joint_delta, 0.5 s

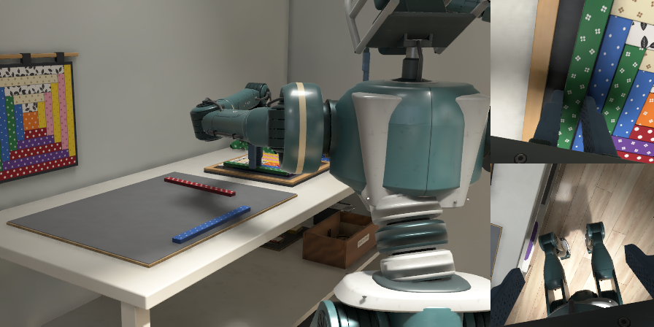R joints 140 21 -98 92 -43 99 -109, 349 -47 312, 0 0 -100, 0 -100 0, 110. L joints 83 37 -74 67 -100 98 84, 579 275 38, 0 0 -100, 83 -56 0, 21. Torso joints 258. Base. Camera -1075 347 419, 97 -2 -22, -2 -100 1

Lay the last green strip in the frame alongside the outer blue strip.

R500499500500500500500500 L497491497479496492488495
